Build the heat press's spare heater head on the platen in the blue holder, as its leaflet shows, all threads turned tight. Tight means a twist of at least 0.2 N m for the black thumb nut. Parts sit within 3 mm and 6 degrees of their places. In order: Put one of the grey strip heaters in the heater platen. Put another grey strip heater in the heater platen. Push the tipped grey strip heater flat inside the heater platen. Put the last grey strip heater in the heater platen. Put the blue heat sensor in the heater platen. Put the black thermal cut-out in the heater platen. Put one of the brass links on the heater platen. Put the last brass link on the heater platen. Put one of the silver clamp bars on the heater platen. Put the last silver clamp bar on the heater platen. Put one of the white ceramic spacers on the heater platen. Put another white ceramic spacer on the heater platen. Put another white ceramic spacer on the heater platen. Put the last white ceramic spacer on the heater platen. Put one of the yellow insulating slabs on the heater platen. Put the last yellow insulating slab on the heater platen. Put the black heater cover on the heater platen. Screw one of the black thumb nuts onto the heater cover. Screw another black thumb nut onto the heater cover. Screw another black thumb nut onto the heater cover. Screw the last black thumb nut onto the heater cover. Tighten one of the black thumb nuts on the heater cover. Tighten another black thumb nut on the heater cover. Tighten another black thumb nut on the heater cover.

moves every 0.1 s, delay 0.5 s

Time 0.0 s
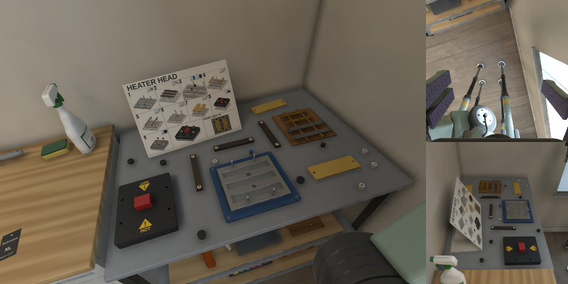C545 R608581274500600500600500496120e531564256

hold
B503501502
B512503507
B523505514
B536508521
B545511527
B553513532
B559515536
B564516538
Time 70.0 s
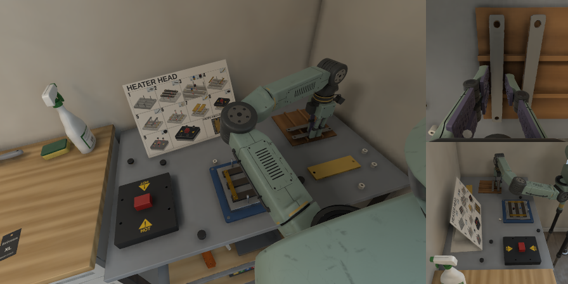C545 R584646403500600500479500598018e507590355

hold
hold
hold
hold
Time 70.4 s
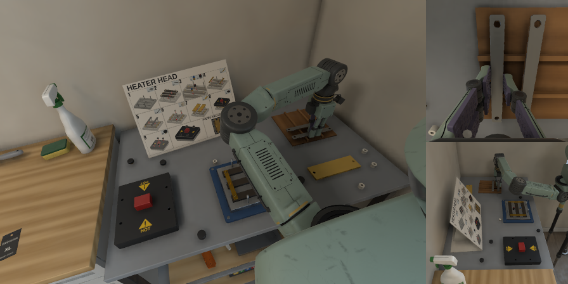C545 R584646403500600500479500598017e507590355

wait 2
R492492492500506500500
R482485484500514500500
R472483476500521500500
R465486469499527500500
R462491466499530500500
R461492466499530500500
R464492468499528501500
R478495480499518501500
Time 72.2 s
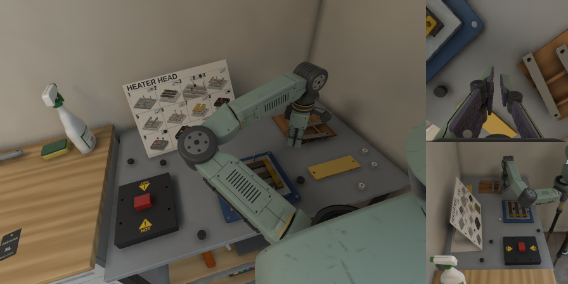C545 R559637381500600501544499590010e482592336

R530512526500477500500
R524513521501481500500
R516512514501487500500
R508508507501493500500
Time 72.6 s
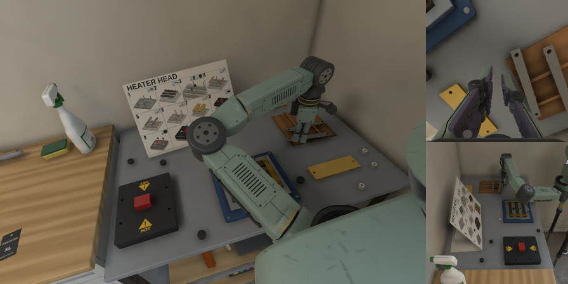C545 R568636389500600500520500598021e491588343

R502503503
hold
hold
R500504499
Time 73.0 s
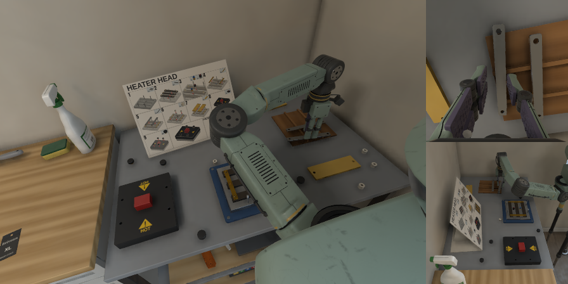C545 R578641397500600499493500600030e501588351

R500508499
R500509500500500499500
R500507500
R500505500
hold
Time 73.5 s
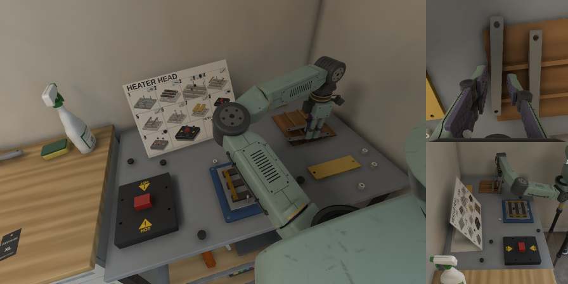C545 R579642398500600500491500600030e502588351

hold
R500500500500500500480
hold
hold
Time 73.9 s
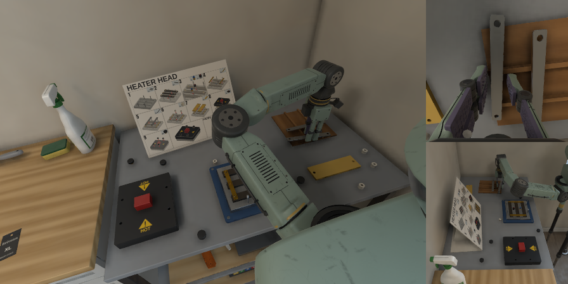C545 R579645398500600500491500600030e501590352

hold
hold
hold
hold
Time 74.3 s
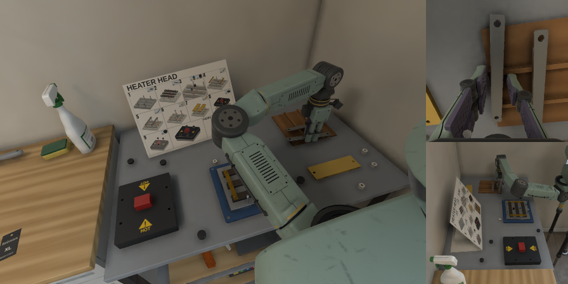C545 R579646398500600500491500600025e501590352

hold
hold
hold
R492493494500506500500
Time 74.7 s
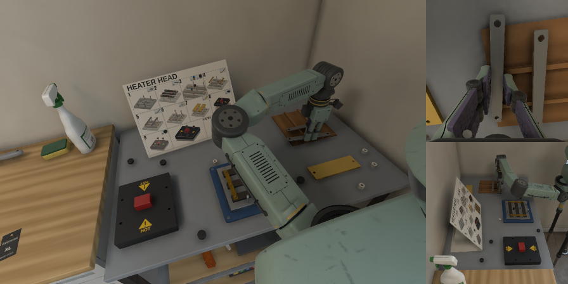C545 R579646398500600500491500600018e501590352

R484486486500512500500
R475483478500519500500
R469487472499525500500
R465490469499528500500
R464490468499528500500
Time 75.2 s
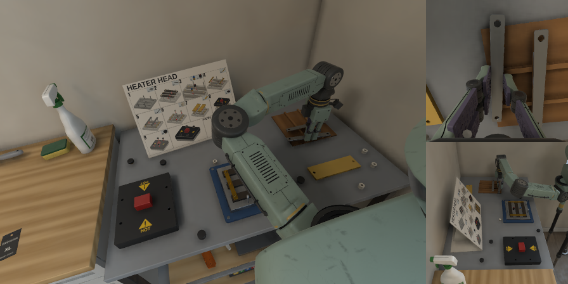C545 R578645397500600500494500600017e500590351

R464490468499528501500
R465491469499528501500
R465492469499527501500e473499462
R464491468499528500500e474495456
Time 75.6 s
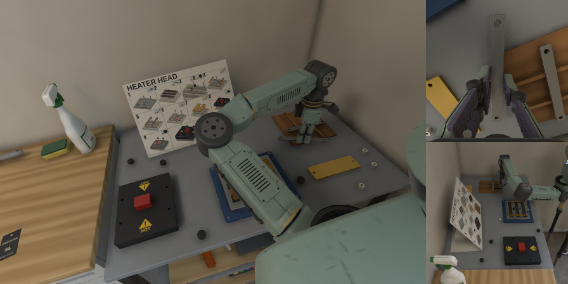C545 R565639387501600501528499596017e487590341

R465491469499528500500e477492453
R465492469499527500500e480499455
R466493470499526500500e483499454
R469494472500525500500e487496453
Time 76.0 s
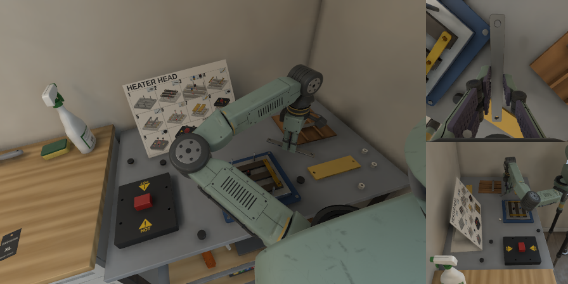C545 R549635373500600500564500577017e474593327

R475498478500520501500e492492459
R483503485499513501500e495498474
R491503493499507500500
hold
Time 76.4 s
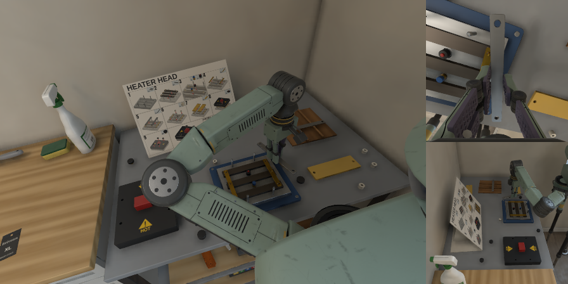C545 R535632361501600500589499546017e464592307

hold
hold
R500500500
R500502499
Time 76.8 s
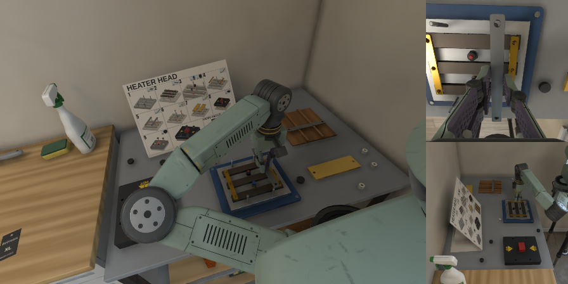C545 R526632354500600500597500526017e461591294

R500504499
R500505500
R500505500
R500505500
R500505500
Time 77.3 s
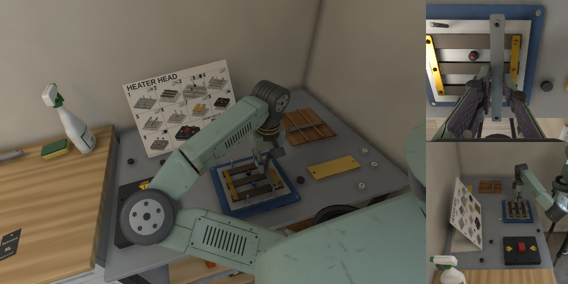C545 R526632354500600500597500526017e461591294

R500505500
R500505500
R500505500
R500505500
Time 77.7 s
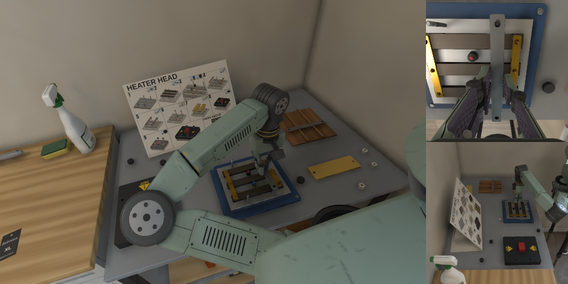C545 R526634354500600500597500526017e461592294

R500505500
R500505500
R500505500
R500505500
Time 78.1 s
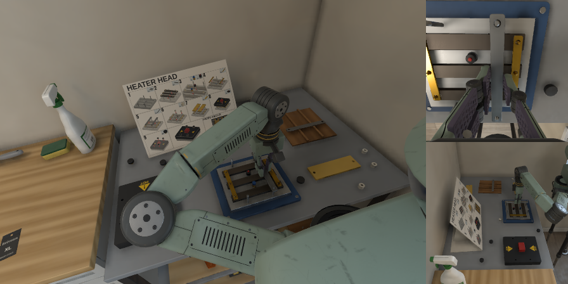C545 R526637354500600500597500526017e460594294

R500505500
R500505500
R500505500
R500504500
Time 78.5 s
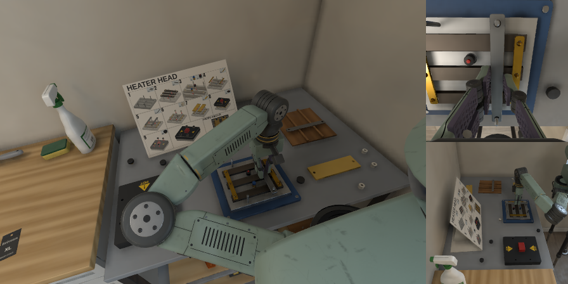C545 R526639354500600500597500526017e460595294

R500503500
R500502500500500500510
R500502500500500500505
R500500500
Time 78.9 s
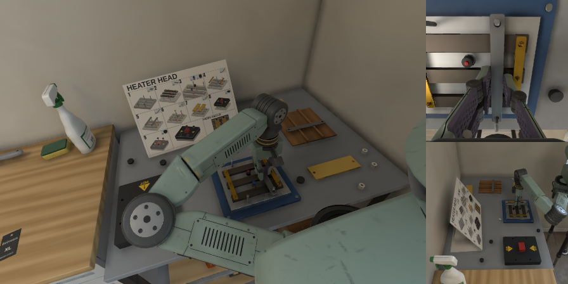C545 R526642354500600500597500526017e460596294

hold
hold
hold
hold
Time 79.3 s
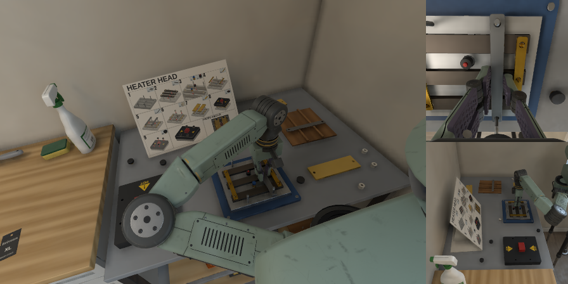C545 R527643354500600500597500526021e460596294

hold
R501487501500499500500
R503473504500497500500
R512466514500490500500
R522469525500483500507
R530483535500476500500
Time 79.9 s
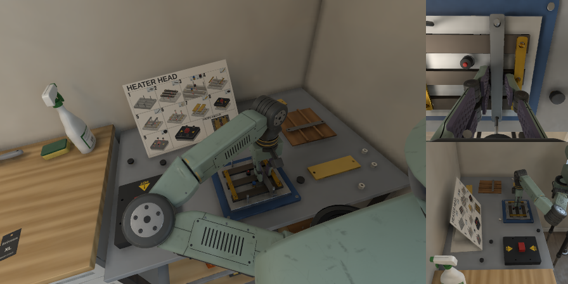C545 R526643354500600500597500526023e460596294

R534498540500472500500e525478546
R535507542500471500500e524494551
R536509542501471500500e524506553
R537510542501470500500e527505550
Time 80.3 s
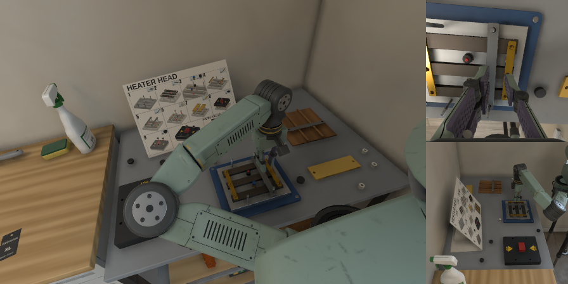C545 R531630359500600500592500539023e464587301

R536510541501470500500e529506546
R536510542501470500500e532509544
R536510541501470500500e534506539
R536510541501470500500e537500534
